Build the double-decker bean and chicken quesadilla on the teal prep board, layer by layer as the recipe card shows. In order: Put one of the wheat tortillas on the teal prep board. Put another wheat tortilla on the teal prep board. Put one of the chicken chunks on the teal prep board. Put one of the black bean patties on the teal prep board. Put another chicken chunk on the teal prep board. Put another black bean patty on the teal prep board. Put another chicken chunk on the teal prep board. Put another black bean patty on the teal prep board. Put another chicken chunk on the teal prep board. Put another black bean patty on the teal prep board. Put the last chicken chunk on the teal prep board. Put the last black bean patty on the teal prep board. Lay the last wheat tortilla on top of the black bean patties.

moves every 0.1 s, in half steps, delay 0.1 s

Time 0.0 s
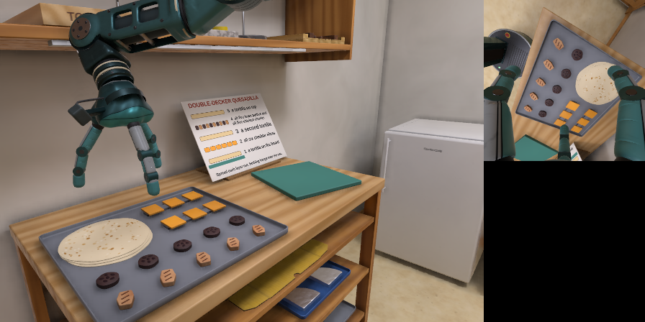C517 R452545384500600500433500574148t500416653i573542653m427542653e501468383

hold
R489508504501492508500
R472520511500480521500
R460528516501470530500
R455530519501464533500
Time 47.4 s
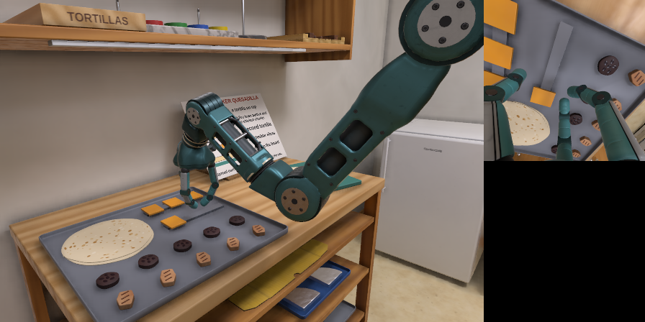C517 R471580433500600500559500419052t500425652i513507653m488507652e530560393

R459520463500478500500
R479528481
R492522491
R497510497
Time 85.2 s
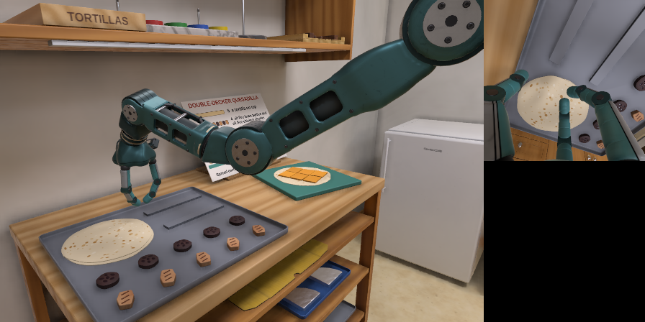C517 R435578433501600500570499429050t500428653i512507652m488507652e507537397

R470528476501490502500
R490520490
R496506498
hold
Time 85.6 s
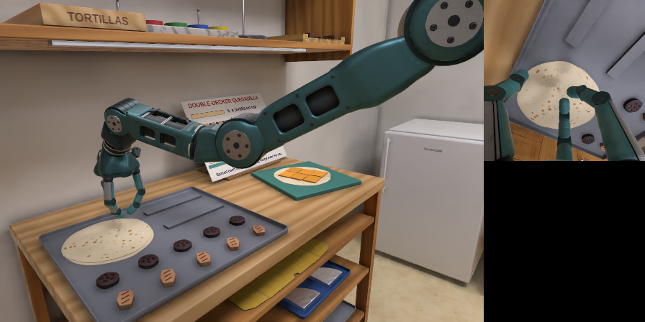C517 R429582428501600500575500434050t500428653i512507652m488507652e503533394

hold
Rt500496501i508505500m492505500
Rt500490499i507504499m493504499
Rt500489497i508504499m492504499
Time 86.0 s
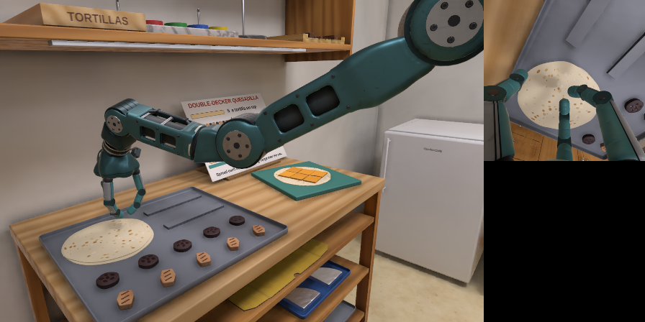C517 R428582428500600500575500434057t500425653i515509652m485509652e503533394

Rt500488496i510506500m490506500
Rt500491497i510506501m490506501
Rt500494499
Rt500495499
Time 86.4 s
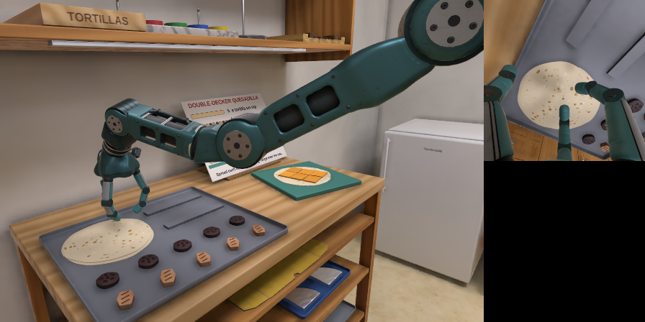C517 R428582428500600500575500434083t500411649i526515652m474515652e503533394

Rt500494498
Rt500493497
Rt500493497
Rt500494497
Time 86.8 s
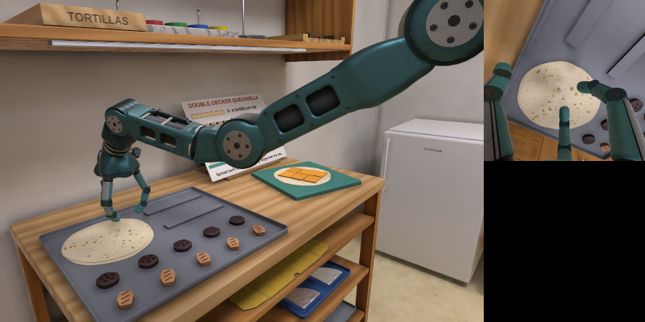C517 R428582428500600500575500434091t500403647i528516652m472516652e503533394

Rt500495498
R501502502
R501512504
R499524506
